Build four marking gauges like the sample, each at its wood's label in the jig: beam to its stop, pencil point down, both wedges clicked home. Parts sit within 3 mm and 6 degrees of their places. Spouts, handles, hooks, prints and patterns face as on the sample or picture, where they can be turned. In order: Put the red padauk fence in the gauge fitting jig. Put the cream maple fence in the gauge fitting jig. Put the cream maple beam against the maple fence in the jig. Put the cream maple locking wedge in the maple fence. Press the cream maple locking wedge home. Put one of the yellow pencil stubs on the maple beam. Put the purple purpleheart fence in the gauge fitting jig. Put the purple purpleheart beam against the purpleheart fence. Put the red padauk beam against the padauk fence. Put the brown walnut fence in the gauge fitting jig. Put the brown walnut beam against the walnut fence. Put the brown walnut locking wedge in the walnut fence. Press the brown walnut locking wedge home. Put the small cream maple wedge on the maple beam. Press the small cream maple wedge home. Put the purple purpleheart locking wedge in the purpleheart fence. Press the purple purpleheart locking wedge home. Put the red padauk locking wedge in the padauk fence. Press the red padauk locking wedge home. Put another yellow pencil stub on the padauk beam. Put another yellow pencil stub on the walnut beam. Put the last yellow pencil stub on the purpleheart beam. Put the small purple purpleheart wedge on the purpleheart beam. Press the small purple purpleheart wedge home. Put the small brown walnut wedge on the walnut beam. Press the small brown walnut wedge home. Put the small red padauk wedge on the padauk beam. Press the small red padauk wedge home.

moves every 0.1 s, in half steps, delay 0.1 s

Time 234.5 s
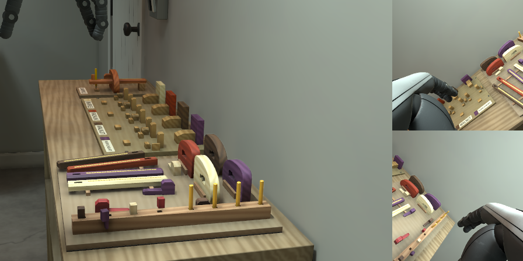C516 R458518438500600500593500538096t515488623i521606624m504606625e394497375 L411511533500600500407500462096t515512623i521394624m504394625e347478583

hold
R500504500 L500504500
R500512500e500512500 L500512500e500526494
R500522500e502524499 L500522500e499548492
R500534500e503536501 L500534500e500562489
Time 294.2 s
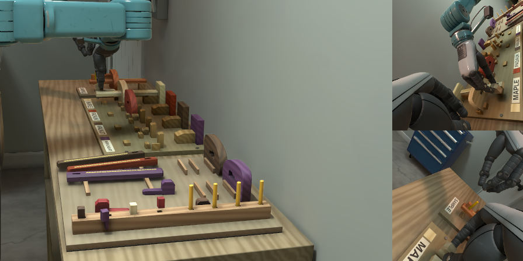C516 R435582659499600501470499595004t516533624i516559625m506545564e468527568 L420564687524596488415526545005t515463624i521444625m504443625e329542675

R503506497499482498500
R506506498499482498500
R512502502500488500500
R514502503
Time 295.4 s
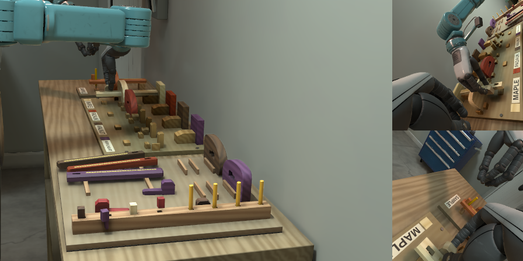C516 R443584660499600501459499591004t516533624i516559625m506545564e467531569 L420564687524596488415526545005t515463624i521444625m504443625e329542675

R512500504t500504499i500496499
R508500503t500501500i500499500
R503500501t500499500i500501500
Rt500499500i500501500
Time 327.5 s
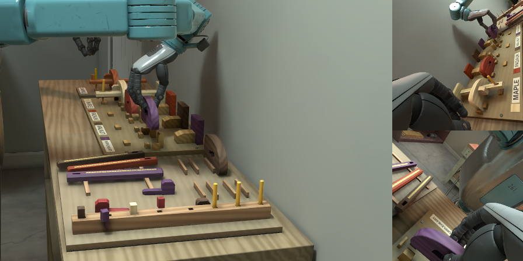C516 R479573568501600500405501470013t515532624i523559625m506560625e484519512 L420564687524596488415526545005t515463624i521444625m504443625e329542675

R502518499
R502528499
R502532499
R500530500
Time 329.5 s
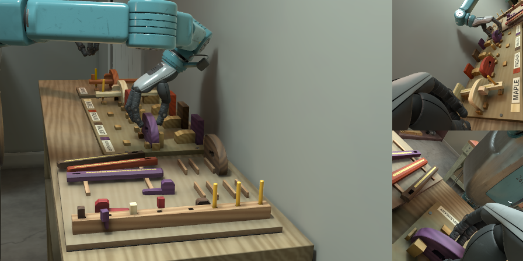C516 R480584568501600500404501472030t515524624i524569625m507569625e485523512 L420564687524596488415526545005t515463624i521444625m504443625e329542675

Rt501500500
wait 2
R500484500501502502500
R498466501501504502500
R490452508501512502500e498476496
R482450518499524503500e498476496
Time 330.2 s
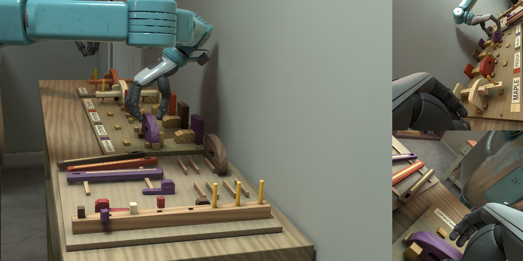C516 R479578568500600501403500476030t515524624i524569625m507569625e484521511 L420564687524596488415526545005t515463624i521444625m504443625e329542675

R473464529500542504500
R473480535499558507500
R492488532499568509500t500501500
R513488525502570510500
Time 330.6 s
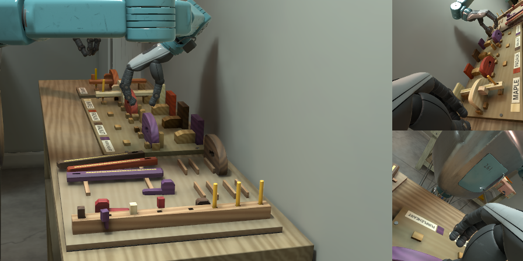C516 R474573575496600500401496513030t515524624i524569625m507569625e484519508 L420564687524596488415526545005t515463624i521444625m504443625e329542675

R533490517504566509500
R544492508503556507500
R539494501502540504500
R526496500503524501500e496492484
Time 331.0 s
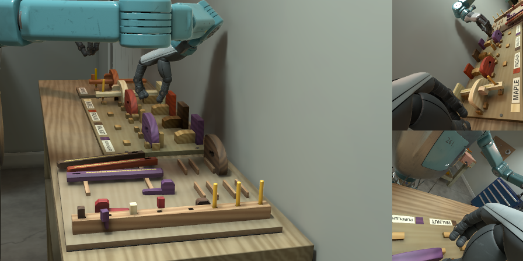C516 R482571577492600505414491551029t515525624i524569625m507569625e482521501 L420564687524596488415526545005t515463624i521444625m504443625e329542675

Re497492493
hold
R500502500500500500500
hold
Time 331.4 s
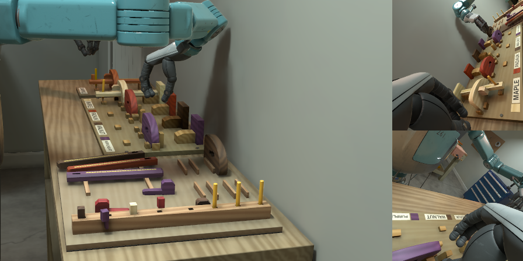C516 R483571577492600506417490555029t515525624i524569625m507569625e482520500 L420564687524596488415526545005t515463624i521444625m504443625e329541674

R500500500
B500501496
B501503486
B502506472
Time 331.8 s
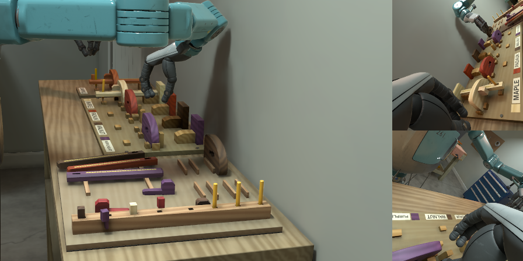C516 R483571575492600506418490556029t515525624i524569625m507569625e481520498 L422564687523596488415526546005t515463624i521444625m504443625e331541675

B503508458
B503511446
B504513437
B504514431
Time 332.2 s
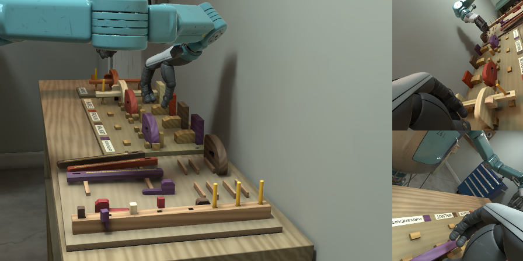C516 R484571559493600507427490568029t515525624i524569625m507569625e470520483 L440564678521596484424526559005t515463624i521444625m504443625e349541681

B504514428
B505513429
B505513433
B504512440
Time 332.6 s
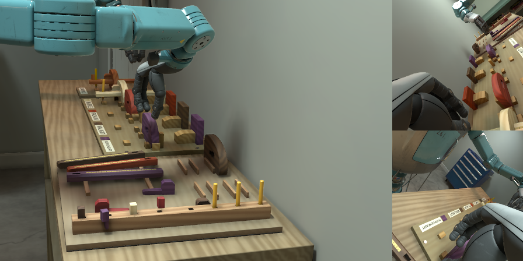C516 R481571536495600509444490582029t515525624i524569625m507569625e450520465 L464564662517596480438526574005t515463624i521444625m504443625e375541684

B503510449
B502507462
B501504476
B500502490
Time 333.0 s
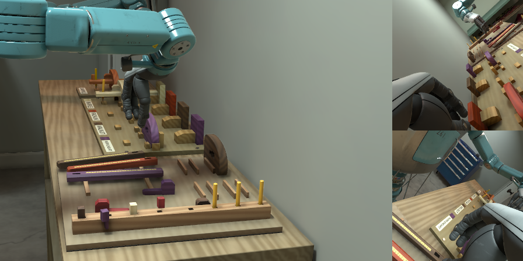C516 R477571523496599509454490588029t515525624i524569625m507569625e438520456 L475564650514596478447526581005t515463624i521444625m504443625e389541683

hold
hold
hold
hold
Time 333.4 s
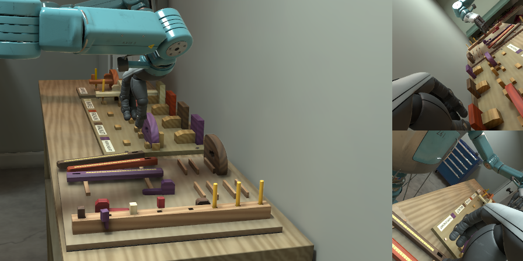C516 R476571523496600509454490588029t515525624i524569625m507569625e437520456 L475564650515596478447526581005t515463624i521444625m504443625e389541684

hold
hold
R491506489500502500500
R480514474497506499500
R463528448495512498500
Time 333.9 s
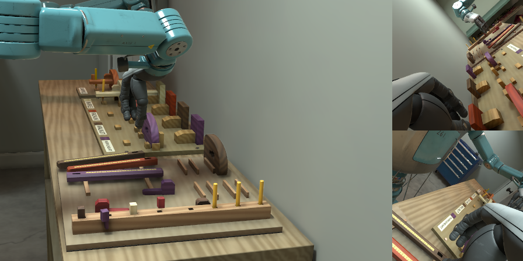C516 R475571522496600509455490589029t515525624i524569625m507569625e435520454 L475564650515596478447526581005t515463624i521444625m504443625e389541684

R448540428495518498500
R440546419495520498500
R443544422493518499500
R458540440494514500500
